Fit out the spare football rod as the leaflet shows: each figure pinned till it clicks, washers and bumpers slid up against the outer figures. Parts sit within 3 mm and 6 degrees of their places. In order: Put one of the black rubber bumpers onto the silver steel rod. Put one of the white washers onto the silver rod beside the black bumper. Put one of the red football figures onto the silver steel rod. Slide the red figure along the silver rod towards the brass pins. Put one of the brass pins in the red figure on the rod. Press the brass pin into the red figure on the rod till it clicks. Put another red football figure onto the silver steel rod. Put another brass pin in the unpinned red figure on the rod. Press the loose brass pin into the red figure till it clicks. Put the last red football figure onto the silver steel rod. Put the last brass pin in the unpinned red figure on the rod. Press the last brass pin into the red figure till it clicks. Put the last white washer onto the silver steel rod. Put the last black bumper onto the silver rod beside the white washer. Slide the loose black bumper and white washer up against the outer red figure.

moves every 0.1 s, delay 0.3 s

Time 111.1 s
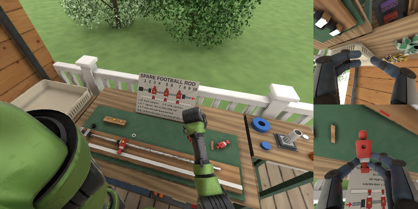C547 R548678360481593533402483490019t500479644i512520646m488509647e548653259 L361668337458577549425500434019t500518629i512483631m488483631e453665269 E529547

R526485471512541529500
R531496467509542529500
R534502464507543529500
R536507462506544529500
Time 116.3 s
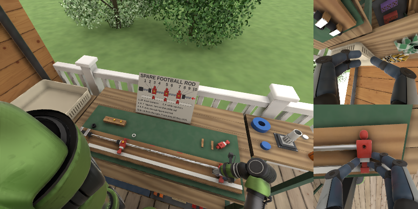C547 R582699306506599514597497477019t500479645i512520645m488509647e556665220 L361668338458577549425500434019t500518629i512483631m488483631e453665269 E529547

R478501505t500505499i500495499m500494498
R473502507502500500500t500502500i500498500m500498500
R467502508505501499500t500499500i500501500m500501500
R460502510509502499500t500498500i500502500m500502500
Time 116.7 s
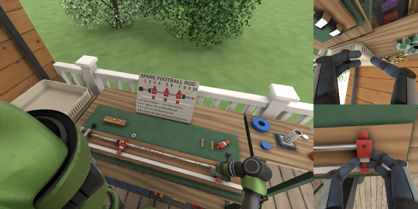C547 R578699307507599514597497477019t500479645i512520645m488509647e555665219 L361668338458577549425500434019t500518629i512483631m488483631e453665269 E529547

R454502511512503499500t500497500i500503500m500503500
R449502513513503499500t500496500i500504500m500504500
R445501514513502500500t500496500i500504500m500514499
R441501516509501500500t500499500i500501500m500516499
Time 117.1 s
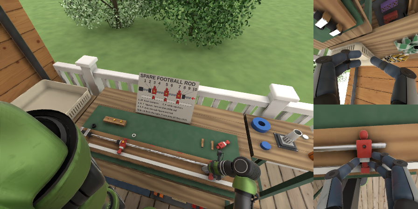C547 R566700310508598520597497476023t500477645i512522646m488511647e553665214 L361668338458577548425500434019t500518629i512483631m488483631e453665269 E529547

R438501517m500515499
R437501517i500499501m500506500
R437501517m500499500
R436501516501500501500
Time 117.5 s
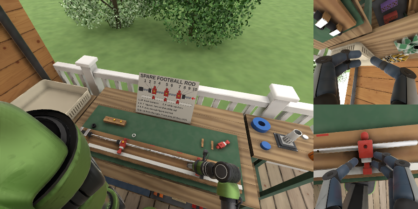C547 R548700316510594532596499473034t500473645i512526646m488524646e552665210 L361668338458577549425500434019t500518629i512483631m488483631e453665269 E529547

R436500517
R436500517
R436500517
R438501516
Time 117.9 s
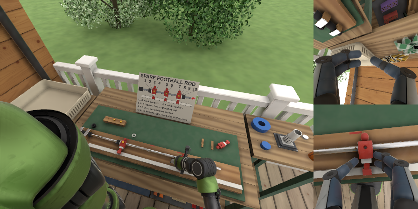C547 R527700322510594532596499473035t500474645i512525647m488526646e552665216 L361668337458577548425500434019t500518629i512483631m488483631e453665269 E529547

R441500515
R448500513
R456500511
R465500509
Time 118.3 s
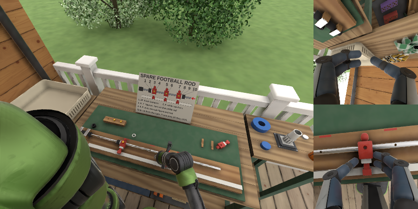C547 R506700327510594533596499473034t500474645i512525647m488526646e547664227 L361668338458577548425500434019t500518629i512483631m488483631e453665269 E529547

R472501507
R480501505
R485501503
R491500501
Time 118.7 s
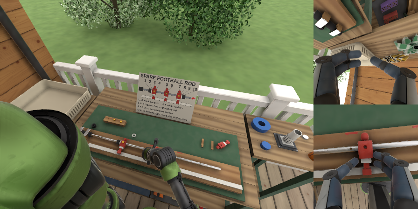C547 R492700331510594533596499473034t500474645i512525647m488526646e542662233 L361668337458577548425500434019t500518629i512483631m488483631e453665269 E529547

R494500501
hold
hold
hold
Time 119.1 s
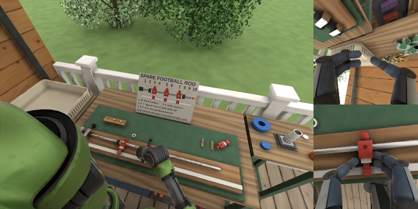C547 R487700333509594533596500473034t500474645i512525647m488526646e540662235 L361668337458577548425500434019t500518629i512483631m488483631e453665269 E529547

hold
Rt500496500i500504499m500503500
R501501499
hold
Ri500502500
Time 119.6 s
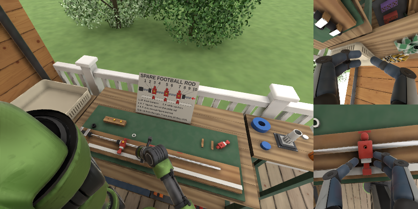C547 R486700333509594533596500473035t500474645i512526647m488526646e540661236 L361668337458577549425500434019t500518629i512483631m488483631e453665269 E529547

R501499498
R501495497
R501487494
R502478491
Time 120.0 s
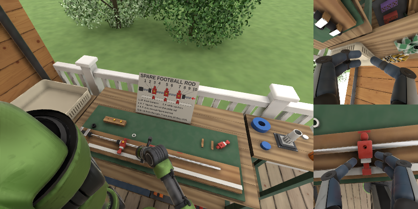C547 R486700333509594533596500473041t500470645i512529646m488529646e540662236 L361668337458577548425500434019t500518629i512483631m488483631e453665269 E529547

R507471489499501500500
R517468489498502500500
R532472494496505501500 L503501501499502500500
R549480501493509501500 L507503506497505499500
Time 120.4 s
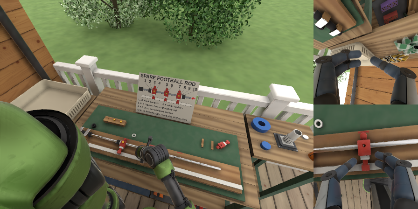C547 R487693330509594533596500473041t500470645i512529646m488529646e540662235 L361668337458577548425500434019t500518629i512483631m488483631e453665269 E529547

R562489508491512502500 L515506514494511499500
R570494514489513503500 L523509523491517498500
R574498517489514504500 L531512530489523497500
R576499518489515504500 L536514536487527496500
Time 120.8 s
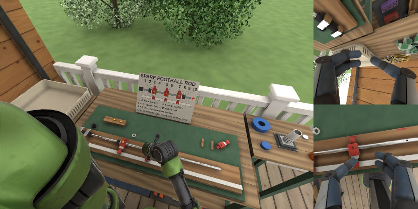C547 R501686330510596526594500465041t500470645i512529646m488529646e543662235 L364669339461578548421499438019t500518629i512483631m488483631e453665269 E529547

R577499517489515505500 L538515538486529497500
R577499517489515505500 L539515539486530498500
R577499517489515506500 L540516539486530498500
R577500518490516506500 L540516540486530499500
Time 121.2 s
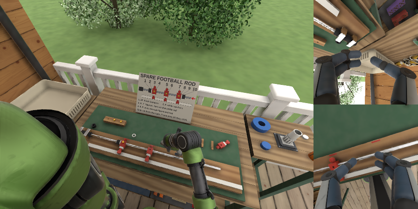C547 R525685336508599512587499450041t500470645i512529646m488529646e548661241 L375673351477586545407495463019t500518629i512483631m488483631e451665271 E529547

R577500518490516507500 L540516540486530499500
R577500518491516507500 L541516540487531500500
R577499517491516508500 L541516540488531501500
R578499517492516509500 L541516540488531501500
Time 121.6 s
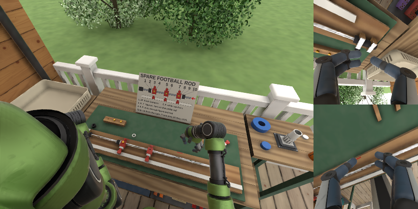C547 R551685341501600499576498436041t500470645i512529646m488529646e556658250 L388679364492593535400492498019t500518629i512483631m488483631e449664277 E529547

R578500516493516509500 L541516540488531502500
R577503516493516510500 L541516540489531502500
R573508515494516510500 L541516539490531503500
R568515514494517511500 L540516538490531503500
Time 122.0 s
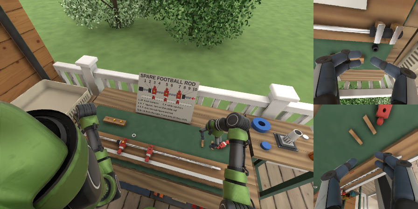C547 R576684347490599489564498423041t500470645i512529646m488529646e568651260 L402684377501598521406494534019t500518629i512483631m488483631e448663285 E529547

R558520511495515510500 L537517535491531504500
R543520508497513508500 L533517532492530504500
R527516505498509505500 L527515526493526503500
R514509502 L520512519495520502500
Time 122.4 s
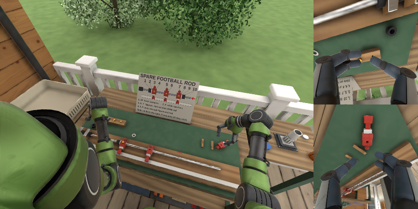C547 R599688352474596485548499412041t500470645i512529646m488529646e582641268 L415689390502600508424497565019t500518629i512483631m488483631e448660294 E529547

R506504500 L513507512497514501500
hold
hold
hold
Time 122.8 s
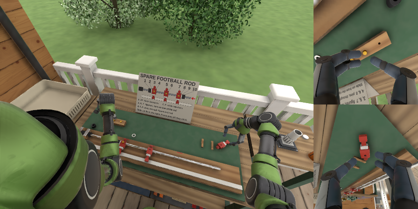C547 R607686356469594485542499409041t500470645i512529646m488529646e589630274 L424687398500600500443500582019t500518629i512483631m488483631e451652301 E529547

L500501499
hold
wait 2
L499504499
L499508499
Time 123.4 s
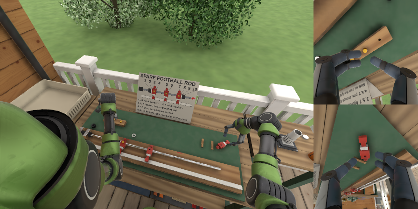C546 R607686356469594485542499409041t500470645i512529646m488529646e589630274 L425688399500600500445500584019t500518629i512483631m488483631e451652302 E529547

L499514500
L499519500
L499521500
L500520499
L500517499
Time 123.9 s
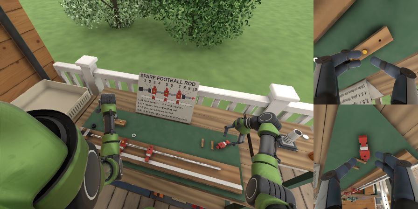C546 R607686356469594485542499409041t500470645i512529646m488529646e589630274 L424691399500600500445500584019t500518629i512483631m488483631e451652301 E529547

L500513499
L500509499
L500506499500500501500
hold
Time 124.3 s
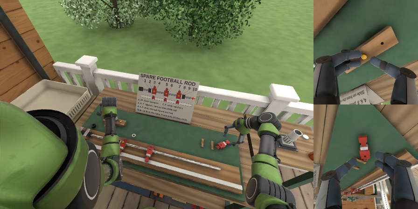C547 R606692353469594486541499409041t500470645i512529646m488529646e586637271 L423703398500600500446500584019t500518629i512483631m488483631e449659299 E529547

hold
hold
Lt500496501i500504500m500504500
Li500505500m500505500
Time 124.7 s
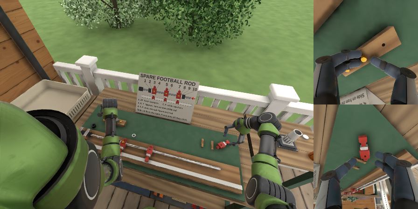C546 R607686356469594485542499409041t500470645i512529646m488529646e589630274 L424698399499600500445500584018t500518629i512483631m488483631e451652300 E529547

Lt500496501i500505500m500505500
Lt500495500i500505500m500505500
L500503498t500495500i500505500m500505500
Lt500495500i500505500m500505500
Lt500495500i500505500m500500499
